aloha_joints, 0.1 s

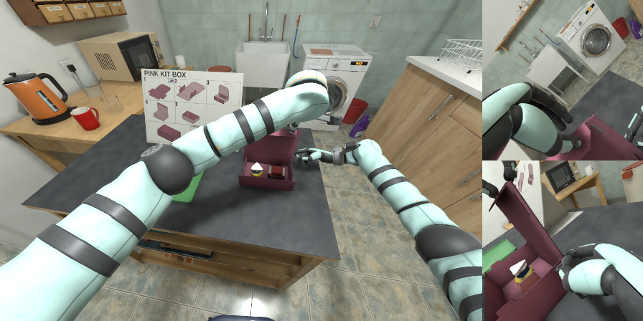R joints 57 43 -24 57 144 -87 29, 611 -178 46, -47 81 -34, 88 44 -16, 0, tips 28 66 79, 24 92 102, 4 33 54. L joints 100 8 -49 62 59 -99 89, 647 -134 181, 21 -2 -98, -97 12 -22, 16, tips 13 -23 105, 18 -52 105, 3 -52 105. Torso joints 157. Base. Head 2 31. Camera 210 2 471, 70 4 -71, 4 -100 -1
[1.746, 0.133, -0.863, 1.088, 1.030, -1.736, 1.555, 0.20, 0.013, -0.023, 0.105, 0.018, -0.052, 0.105, 0.003, -0.052, 0.105, 1.002, 0.748, -0.422, 0.989, 2.509, -1.524, 0.506, 0.00, 0.028, 0.066, 0.079, 0.024, 0.092, 0.102, 0.004, 0.033, 0.054, 0.157, 0.000, 0.000, 0.000, 0.041, 0.548]

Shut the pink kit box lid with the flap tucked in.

[1.767, 0.106, -0.836, 0.997, 1.091, -1.741, 1.503, 0.20, 0.012, -0.023, 0.105, 0.018, -0.052, 0.105, 0.003, -0.051, 0.105, 1.003, 0.747, -0.422, 0.987, 2.510, -1.524, 0.506, 0.00, 0.028, 0.065, 0.080, 0.024, 0.092, 0.102, 0.004, 0.033, 0.055, 0.157, 0.000, 0.000, 0.000, 0.041, 0.548]
